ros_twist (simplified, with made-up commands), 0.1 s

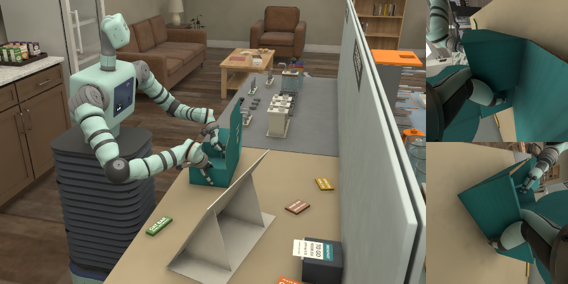R 528 -113 20, 41 -10 -91, 5 100 -9, 9, tips 12 29 103, 18 49 104, 3 52 104. L 526 128 40, 72 0 -70, 0 100 0, 2, tips 13 -29 105, 17 -42 105, 4 -45 105. Base. Camera 909 -1549 878, -23 88 -41, 97 25 -1

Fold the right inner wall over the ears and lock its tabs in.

right_twist: {linear: {x: 0.000, y: 0.000, z: 0.000}, angular: {x: 0.00, y: 0.00, z: 0.00}}
right_gripper: {position: 0.005}
right_thumb: {thumb_x: 0.000, thumb_y: 0.000, thumb_z: 0.000}
right_index: {index_x: 0.000, index_y: 0.000, index_z: 0.000}
right_middle: {middle_x: 0.000, middle_y: 0.000, middle_z: 0.000}
left_twist: {linear: {x: -0.026, y: 0.003, z: 0.049}, angular: {x: -0.01, y: 0.10, z: 0.06}}
left_gripper: {position: 0.010}
left_thumb: {thumb_x: 0.004, thumb_y: -0.027, thumb_z: 0.001}
left_index: {index_x: -0.007, index_y: 0.012, index_z: -0.001}
left_middle: {middle_x: 0.000, middle_y: 0.037, middle_z: -0.002}
cmd_vel: {linear: {x: 0.000, y: 0.000}, angular: {z: 0.00}}
